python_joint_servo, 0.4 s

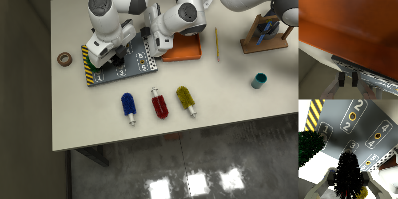R joints -72 37 71 135 -54 46 -50, 550 -346 128, 0 0 -100, -100 3 0, 49. L joints 70 58 1 87 39 -3 -2, 380 -356 47, 23 -57 -79, 58 73 -36, 14. Camera 826 150 1013, -23 -29 -93, -68 73 -6
right.servo_j([-1.263, 0.653, 1.247, 2.361, -0.943, 0.799, -0.868])
right.gripper.move(0.049)
left.servo_j([1.218, 1.011, 0.014, 1.510, 0.682, -0.053, -0.035])
left.gripper.move(0.014)

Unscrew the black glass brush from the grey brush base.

right.servo_j([-1.323, 0.795, 1.319, 2.343, -1.069, 0.905, -1.681])
right.gripper.move(0.047)
left.servo_j([1.208, 1.026, 0.027, 1.499, 0.681, -0.057, -0.042])
